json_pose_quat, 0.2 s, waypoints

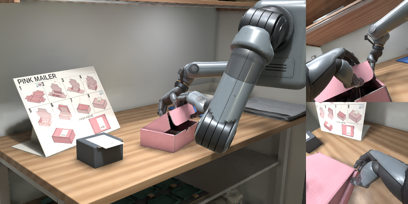R 523 -157 871, -38 56 -74, 92 15 -35, 31, tips 16 23 124, 26 71 125, 6 70 124, -15 71 121. L 406 -90 934, 64 -44 -63, -69 3 -73, 44, tips 14 -14 124, 26 -74 124, 6 -76 124, -15 -77 120. Base. Camera -160 1202 1292, 48 -85 -23, -87 -49 1
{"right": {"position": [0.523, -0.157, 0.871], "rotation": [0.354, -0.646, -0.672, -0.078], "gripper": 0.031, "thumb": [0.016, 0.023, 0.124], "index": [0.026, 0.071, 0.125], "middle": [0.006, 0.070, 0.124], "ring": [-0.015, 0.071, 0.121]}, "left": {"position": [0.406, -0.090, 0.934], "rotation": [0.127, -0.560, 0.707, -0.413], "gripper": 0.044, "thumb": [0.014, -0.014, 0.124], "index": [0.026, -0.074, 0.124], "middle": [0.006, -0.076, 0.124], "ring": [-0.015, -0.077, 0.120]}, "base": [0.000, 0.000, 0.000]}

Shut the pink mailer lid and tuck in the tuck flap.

{"right": {"position": [0.523, -0.157, 0.865], "rotation": [0.353, -0.647, -0.672, -0.077], "gripper": 0.029, "thumb": [0.013, 0.025, 0.123], "middle": [0.006, 0.069, 0.124], "ring": [-0.014, 0.071, 0.121]}, "left": {"position": [0.411, -0.091, 0.932], "rotation": [0.137, -0.555, 0.706, -0.418], "gripper": 0.029, "thumb": [0.020, -0.046, 0.116], "index": [0.025, -0.058, 0.121], "middle": [0.006, -0.069, 0.123], "ring": [-0.015, -0.074, 0.120]}}
